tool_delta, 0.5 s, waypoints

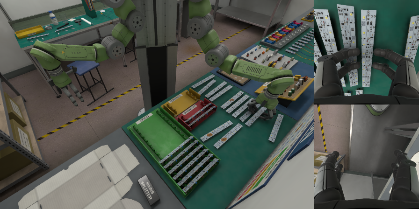R -477 583 607, 0 100 0, 78 0 -62, 126, tips 18 -74 147, 18 74 147, -18 74 147, -18 -74 147. L 531 734 569, 0 100 0, 64 0 -77, 27, tips 18 22 131, 18 -22 131, -18 -22 131, -18 22 131. Base. Camera 736, -3 74 67, 100 4 0

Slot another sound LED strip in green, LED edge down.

R500500500500500500500 L500500502500500500490t500495500i500505500m500505500r500495500 B500500500
